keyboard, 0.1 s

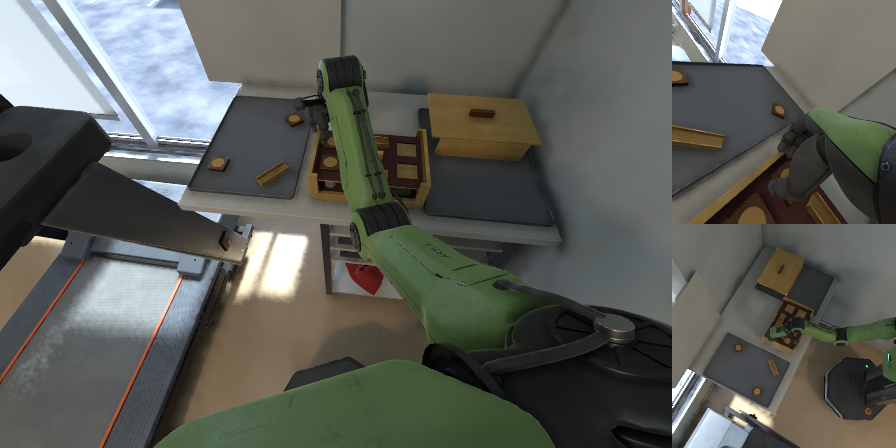R -39 473 585, 1 100 -1, -32 1 95, 39, tips 15 20 124, 23 74 125, 6 74 125, -10 41 65. Base. Camera 600, 0 84 54, 100 0 0

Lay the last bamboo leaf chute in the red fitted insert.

> a28 f1 s6 q4
